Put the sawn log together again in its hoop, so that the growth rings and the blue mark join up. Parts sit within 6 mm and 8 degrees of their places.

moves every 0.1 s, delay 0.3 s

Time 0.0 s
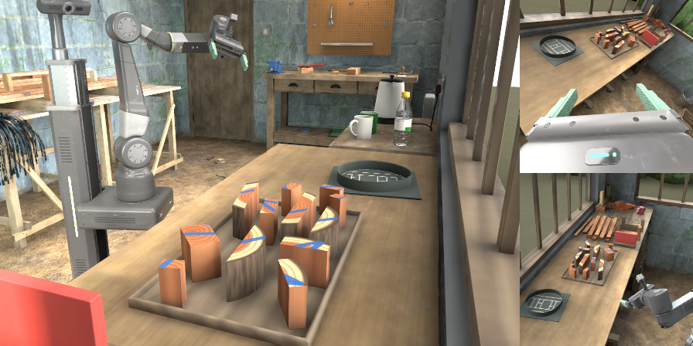C517 R474518639521552417416465458110e382489646

hold
B501497498
B505491494
R500500498 B511481489
B516471484
B521462478
B524454474
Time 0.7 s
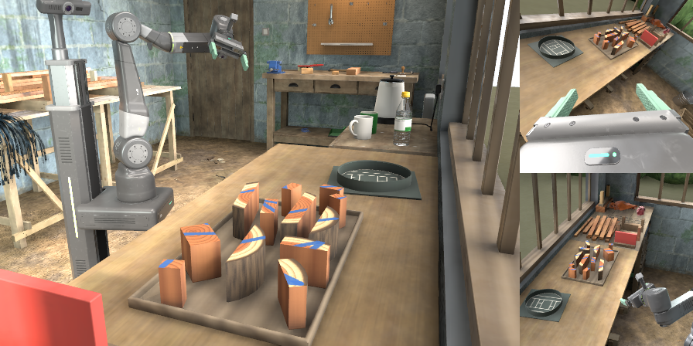C517 R476518634519551416416465459110e384489642

B527448470
R500500499 B529444468
B531441466
B532440465
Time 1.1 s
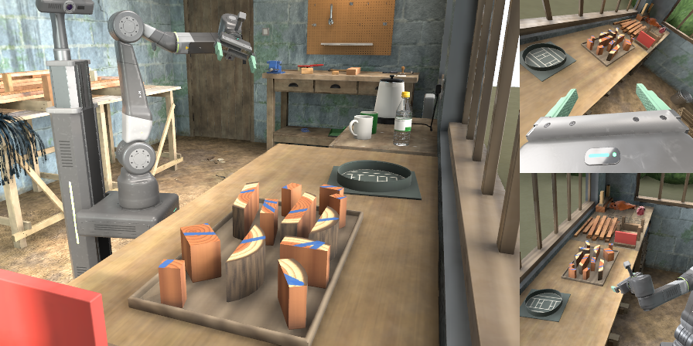C517 R482518611514551415413465465110e390489628

B531440465
B530442466
B528445469
B526451472
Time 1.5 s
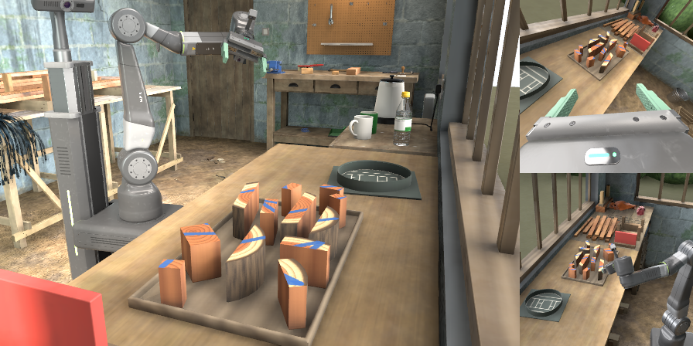C517 R490518573505552414410465474110e399489600

B523458475
B519466480
B514474485
B508484491
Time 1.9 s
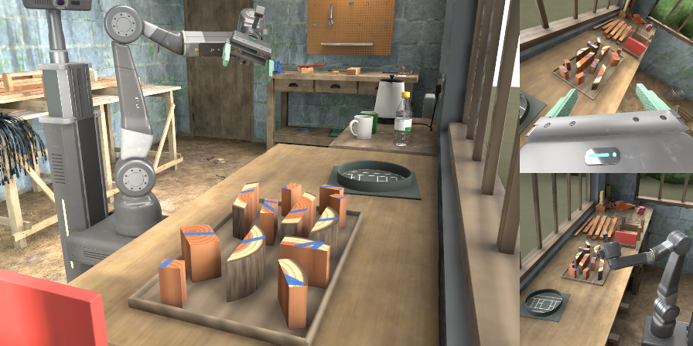C517 R492518538497552414408465482110e405489572

hold
hold
hold
hold
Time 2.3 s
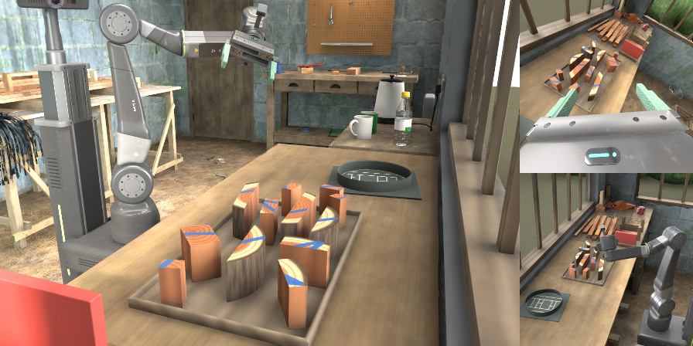C517 R493518523494552415407465485110e407489559

hold
hold
R500496500e500497500
R500491500e500491500
R499484500e500484500
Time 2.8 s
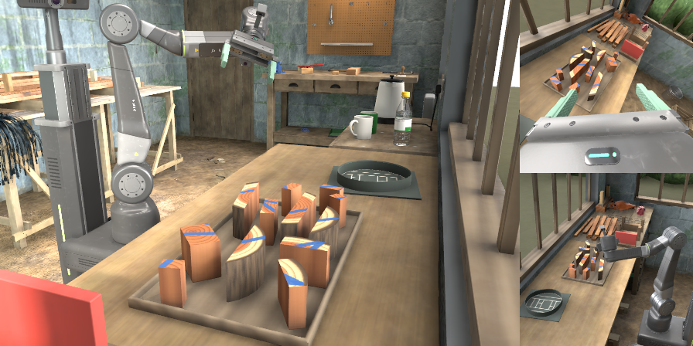C517 R493518524494552415407465485110e407489559

R499479500e500480500
R500474499e500479500
R500474499e500479500
R500477500e500479500
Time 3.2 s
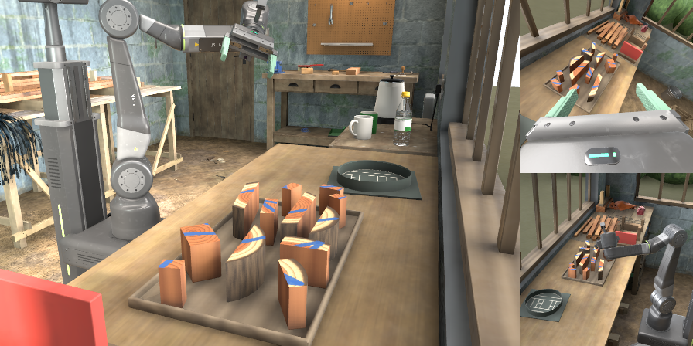C517 R492513524494552415407465485110e407486559

R499479500e500479500
R499480500e500479500
R499479499e500479500
R500479500e500479500
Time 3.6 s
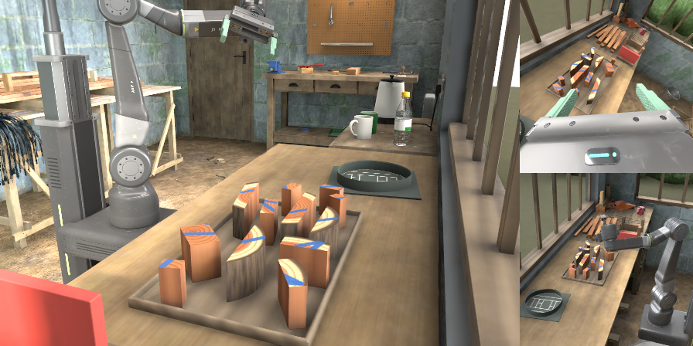C517 R493503524494552415407465485110e407477559

R500480500e500479500
R500479500e500479500
R500479499e500479500
R499479499e500479500
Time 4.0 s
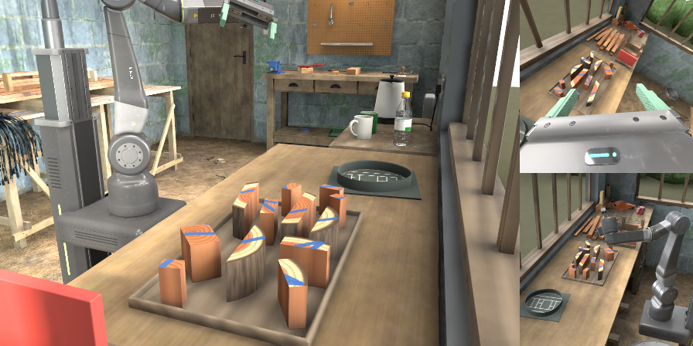C517 R493494524494552415407465485110e407468559

R499480500e500479500
R500482500e500479500
R500486500e500480500
R500492499e500487500
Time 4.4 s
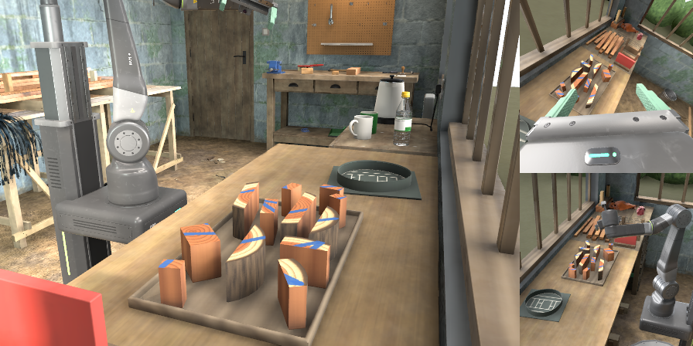C517 R492485524494552415407465485110e407458559

hold
hold
hold
R499499500
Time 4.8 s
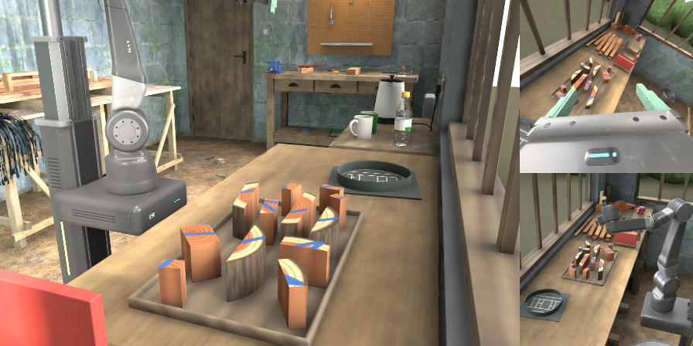C517 R493480524494552415407465485110e407451559

hold
R502501501501501499500
R507502502502502498500
R517505504504503497500
R527509507507505495500
R537515510509508493500
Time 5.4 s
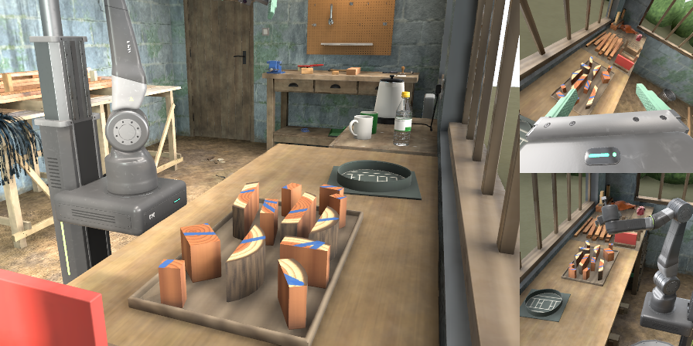C517 R493480524494553415407466486110e408451559

R543518512511509491500
R546521513512510491500
R546522513512510491500
R547525513511510491500
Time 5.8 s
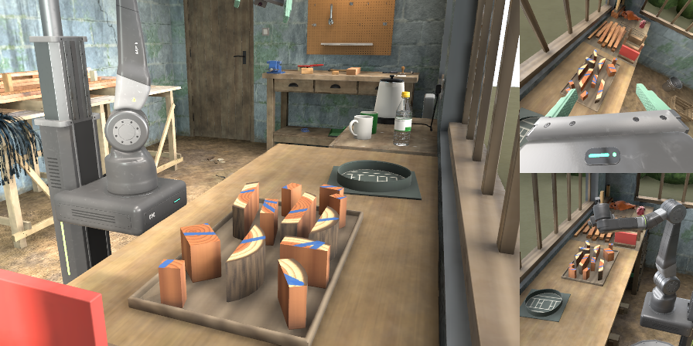C517 R506485528491562422403475492110e424452563

R546526513511511491500
R545528512511511492500
R544529512511511492500
R544531512511511492500
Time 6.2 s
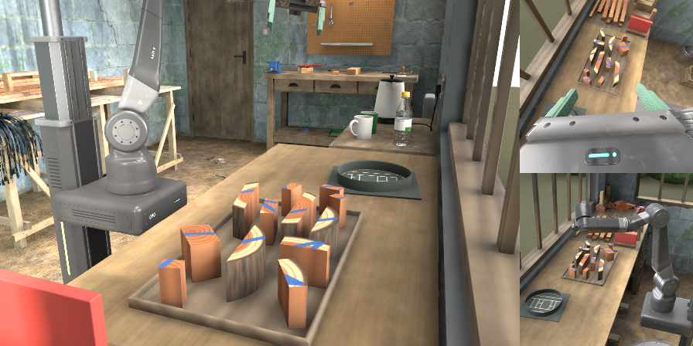C517 R524494533489574434401487502110e440456565

R543532512512511493500
R542533511512511493500
R541534511511511493500
R539535510511511494500
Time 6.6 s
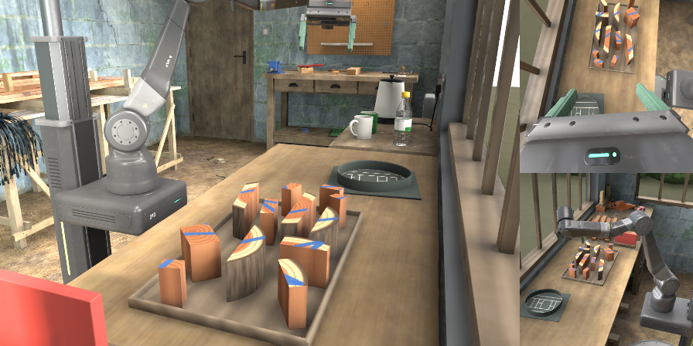C517 R544507539488585449402497518110e459465567

R538536510511511494500
R536536509511510495500
R533534509511510495500
R528530507509509496500
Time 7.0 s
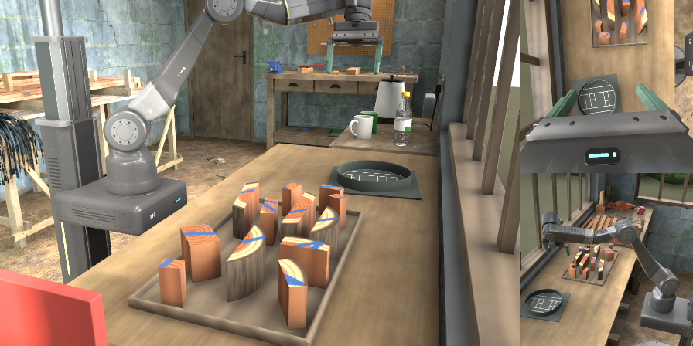C517 R562522544489593466406501534110e477478568

R522524506507507497500
R514517504506505498500
R508511502504503498500
R503505500
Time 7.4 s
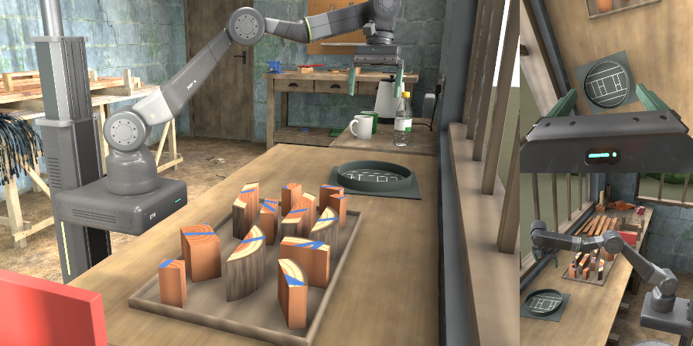C517 R578538548491598483413501549110e493495566

hold
hold
hold
hold
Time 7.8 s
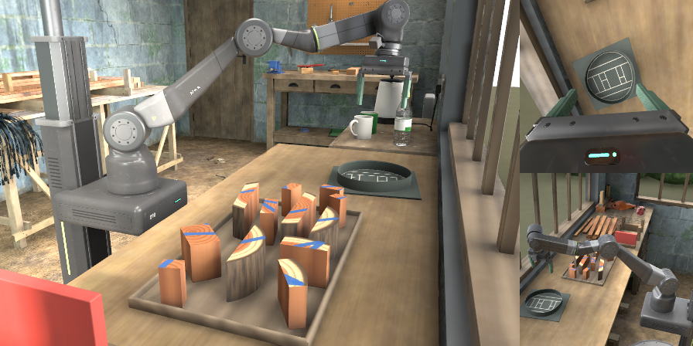C517 R582543549492599488415500552110e495498565

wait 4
R498498499
R497498499
hold
hold
hold
R494498497501502500500
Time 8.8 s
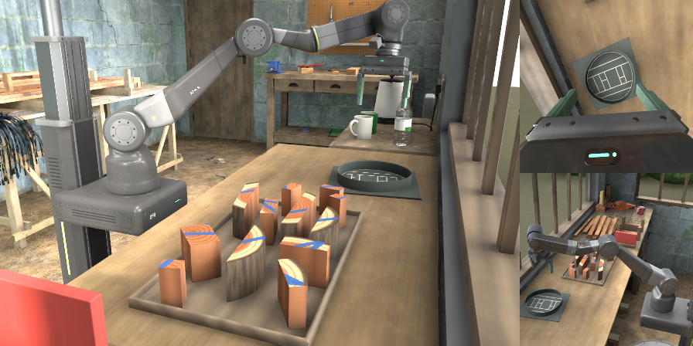C517 R581542549493599488415500552110e495497565

R488496493502504499500
R478493486503506498500
R468492481504509497500
R460491476505512496500
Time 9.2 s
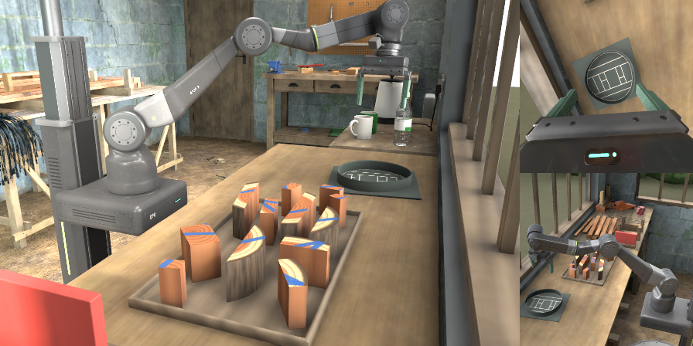C517 R581543549492599488415499553110e494496565

R456490473505513495500
R455489472505513495500
R455489472505514495500
R455490471504514495500
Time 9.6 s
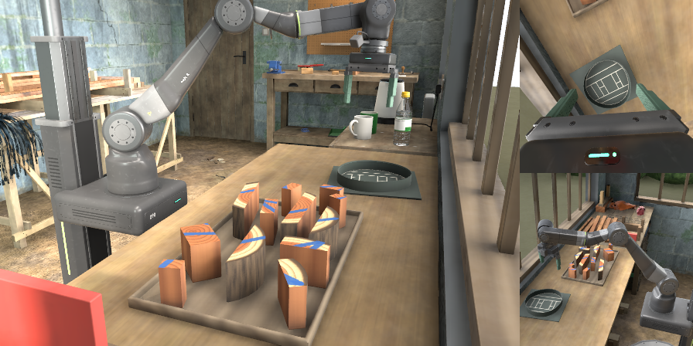C517 R569540541495600495423500563110e480480559

R455490471504513495500
R456489471504513495500
R456489471504514494500
R456490472503514494500
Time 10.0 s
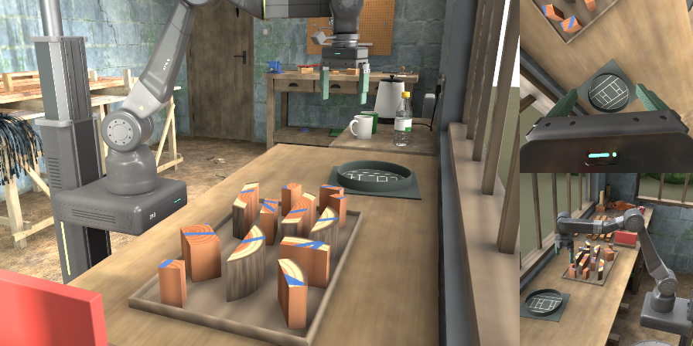C517 R550536529503600502437500578110e460465553

R455490472503513494500
R456489471503513494500
R456489470502514494500
R456490471502514494500
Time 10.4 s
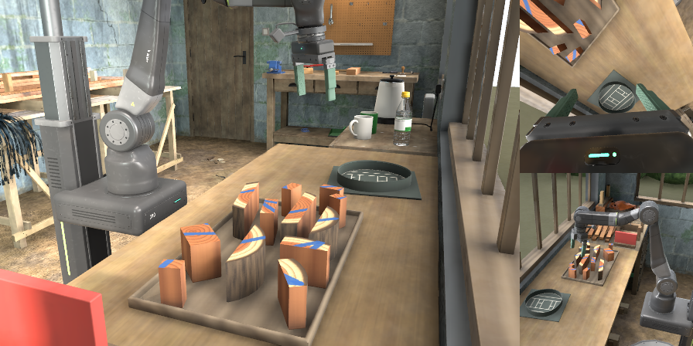C517 R531532516513599506454500589110e441457550

R456490471502513494500
R456489470501513494500
R456489470500514493500
R456490470500514493500
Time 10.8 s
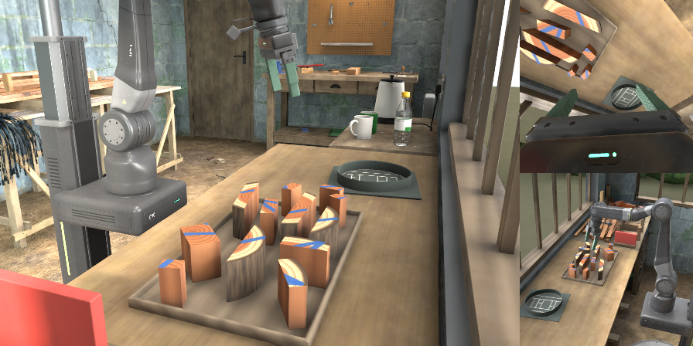C517 R513528504524597507473500596110e423452551

R456490470500514494500
R457490470500513494500
R457489470500513493500
R456489469499514493500
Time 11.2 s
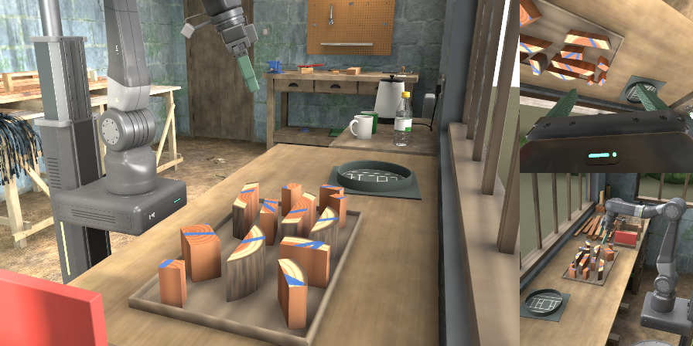C517 R494523491535594503493500600110e410451555

R456490469499514494500
R459491471498513494500
R462491472498512495500
R467492477498510496500
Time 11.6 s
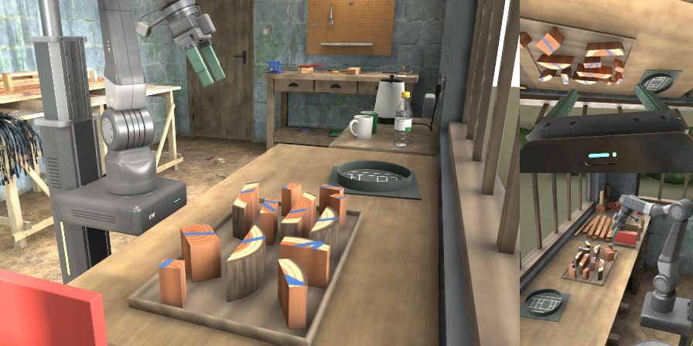C517 R475519477544590495513500599110e404451560

R474494482499508497500
R483496488499506497500
R490498493
R496499497499502500500
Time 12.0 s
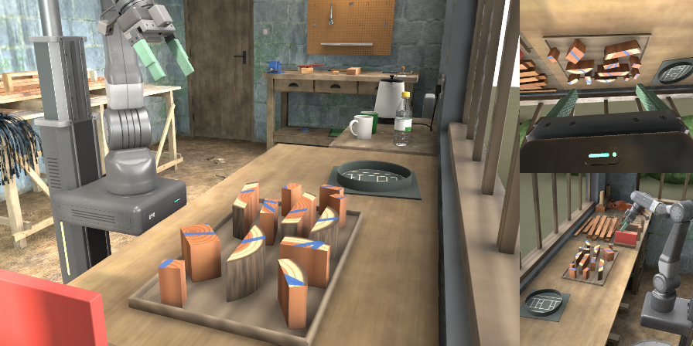C517 R458515464550585484531500595110e404451563

hold
R501499501500500500500
hold
hold
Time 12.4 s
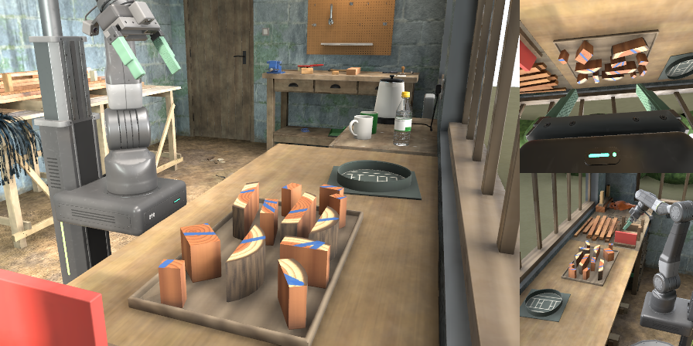C517 R454514461551584481536500593110e404451563

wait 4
R502501502
hold
hold
hold
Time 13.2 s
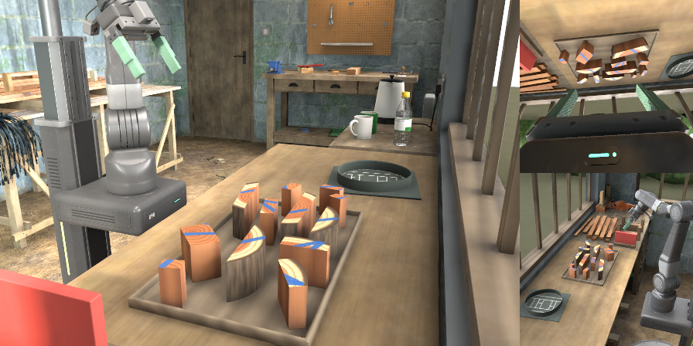C517 R454514461551584481536500593110e404451563

R501503498500497501460
R503507493501493502460
R505515486501487504460
R506521480501481506460
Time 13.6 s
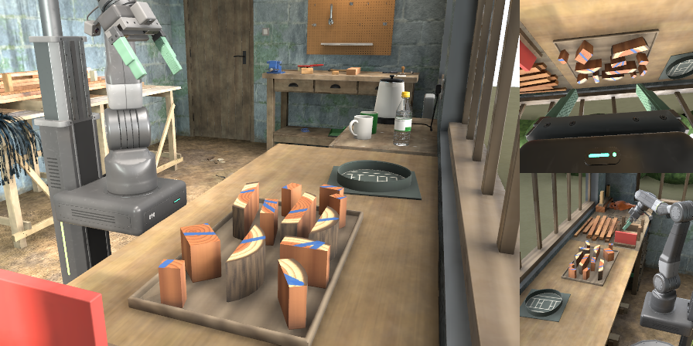C517 R454514462551584481536500593110e404451563

R507526474501476507473
R507530471501473508500
R507531469500472509500
R507531469498471509500
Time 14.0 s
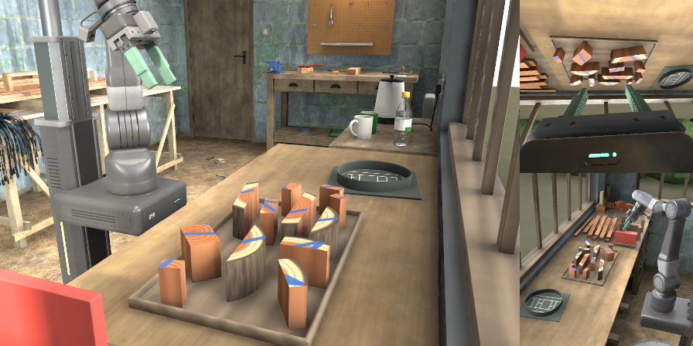C517 R456521455548588493513500599054e411452545

R507531469497471509500
R507531469497472508500
R507530468496472508500
R506530468494472508500
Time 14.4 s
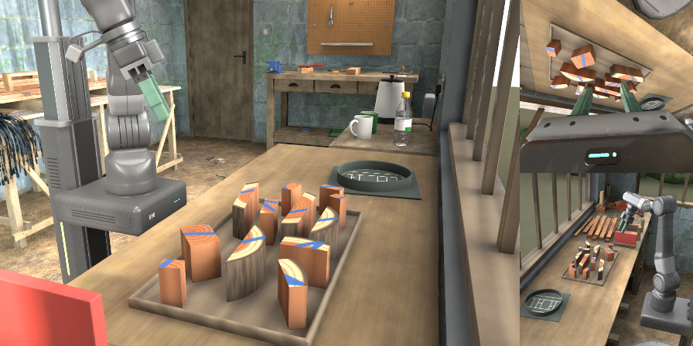C517 R459535441535593511471500596051e421458521

R506530467493472507500
R506530467493471506500
R506530466493471505500
R507529466492472505500
